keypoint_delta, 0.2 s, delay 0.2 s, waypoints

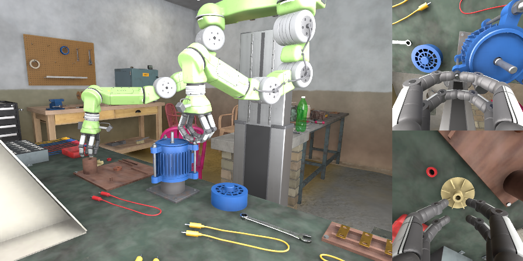R -467 306 1076, -14 99 -2, 8 0 -100, 31, tips 19 -24 147, 18 23 147, -18 24 147, -18 -24 147. L 6 182 787, 5 100 6, -81 0 58, 6, tips 18 10 131, 18 -12 131, -18 -5 131, -18 5 130. Base. Camera 356, 0 18 98, 100 -1 0

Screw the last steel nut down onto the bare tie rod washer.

R500520499500500507500500497t500500500i500500500m500501500r500499500 L497502502485500496503500512t500503500i500497500m500497500r500503500 B499500500
